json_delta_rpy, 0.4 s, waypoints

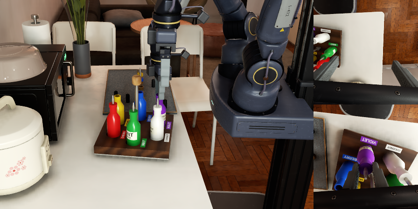R 367 59 898, 0 0 -100, -32 95 0, 26. L 350 383 1109, 0 0 -100, 0 100 0, 110. Base. Camera 349 1308 1474, 2 -90 -44, -100 -3 2

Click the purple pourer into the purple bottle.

{"right": {"position": {"x": -0.3, "y": -0.1, "z": -1.5}, "rotation": {"roll": 0.0, "pitch": -0.1, "yaw": 0.0}, "grip": 0.01}, "left": {"position": {"x": -0.3, "y": -0.1, "z": 0.0}}, "base": {"forward": -0.2, "left": -0.1, "turn_left": 0.0}}
